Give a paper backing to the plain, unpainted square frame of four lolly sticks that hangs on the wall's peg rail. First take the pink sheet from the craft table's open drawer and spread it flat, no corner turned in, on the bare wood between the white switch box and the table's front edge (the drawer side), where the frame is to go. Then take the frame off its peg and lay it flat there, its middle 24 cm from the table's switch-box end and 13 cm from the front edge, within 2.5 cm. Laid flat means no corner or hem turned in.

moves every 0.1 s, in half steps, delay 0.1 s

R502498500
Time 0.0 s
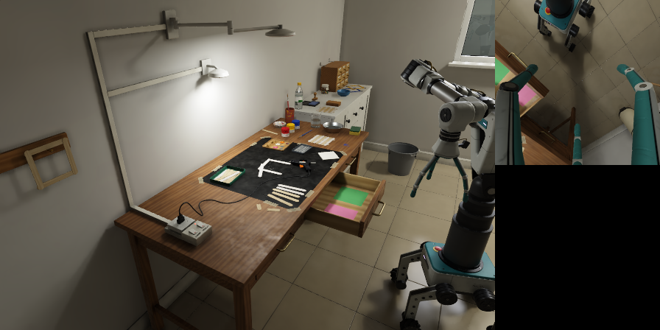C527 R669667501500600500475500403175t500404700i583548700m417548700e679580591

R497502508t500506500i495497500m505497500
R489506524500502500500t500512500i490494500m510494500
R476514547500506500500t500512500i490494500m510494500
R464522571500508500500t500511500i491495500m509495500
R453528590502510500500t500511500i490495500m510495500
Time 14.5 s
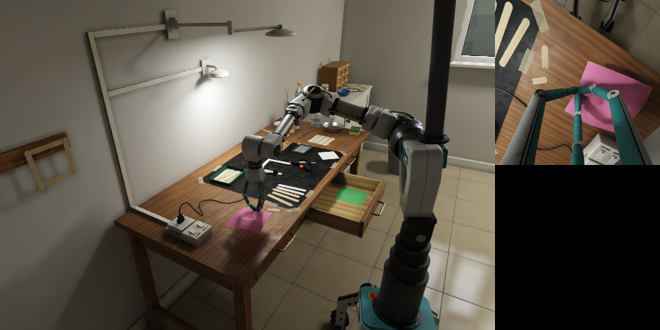C527 R506703530503600504445505417000t500497700i504504700m493505700e569604586

R507568495
R503552496
R502538498502500502500
R502524498
R502516498
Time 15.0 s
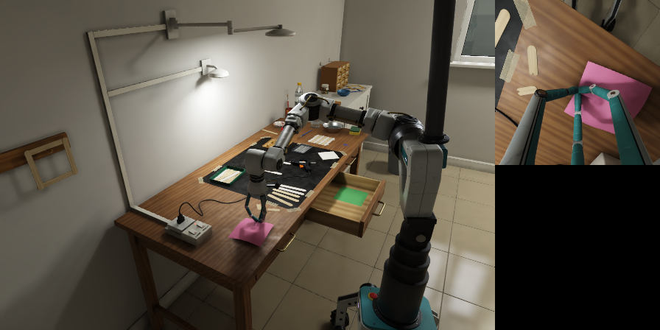C527 R507716529503600504445505417000t500497700i504504700m493505700e568610586

R502512498
hold
R502508498i485490493
hold
R502506500
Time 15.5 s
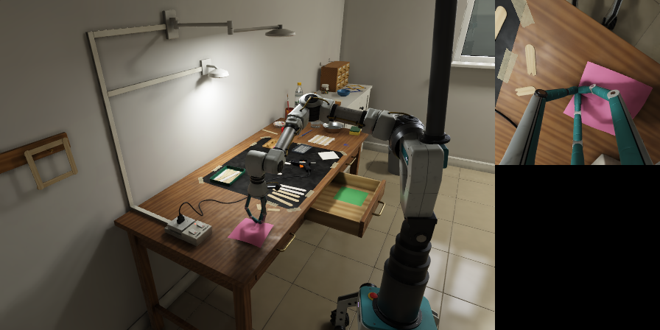C527 R507716529502600504445505417000t500497700i504504700m493505700e568610586

hold
R502504498
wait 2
Rt500513495i486490494m515491494
Rt500503497i495496496m507495496
Rt500488499i508503499m494503499
Rt500480499i516508500m487507500
Rt500481500i517509501m485508501
Rt500486501i516509502m486508502
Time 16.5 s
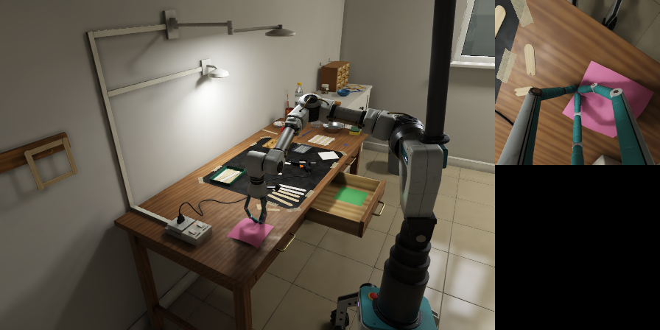C527 R507716529502600504445505417018t500482699i511507698m488507698e568611585

Rt500497500i513507502m488506502
Rt500501500i512506502m489506502
Rm490505502
Ri510505503m492504503
hold
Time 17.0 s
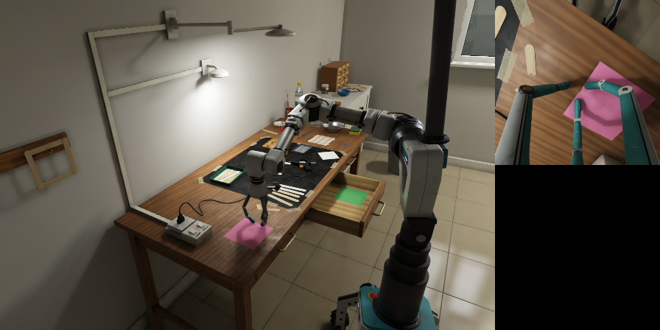C527 R507716529502600504444505417035t500476699i520512698m479512698e568611586

Rm493503503
hold
Ri507503503
hold
R502492498
R502476498i507503503m494502502
R502450498
R502424498i499499500m503498500
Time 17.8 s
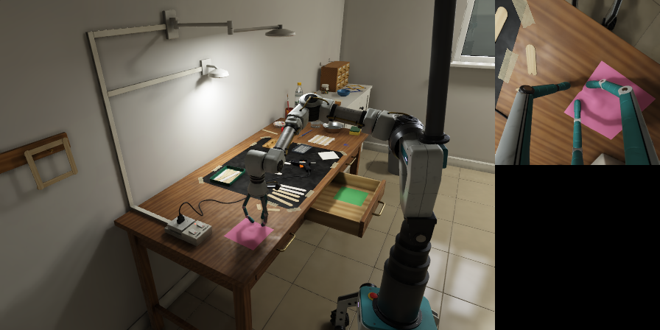C527 R507715529502600504444505417044t500476699i527515702m473515701e568609586

R502404500i494497498m506497498e513454504
R502396498i493497497e514446502
R502398498i495498498
R502408498
R502432498m501500500
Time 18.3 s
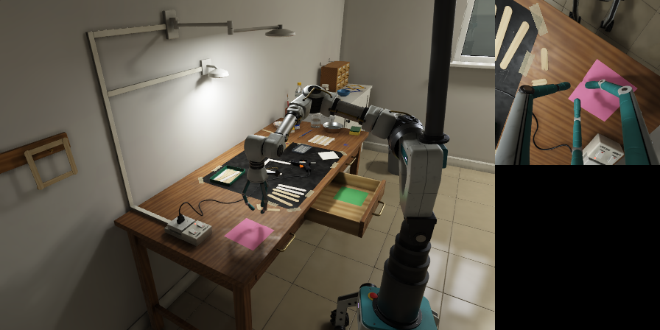C527 R507696529502600504444505417035t500476699i521512699m479512699e571599587

hold
R502484498
hold
hold
hold
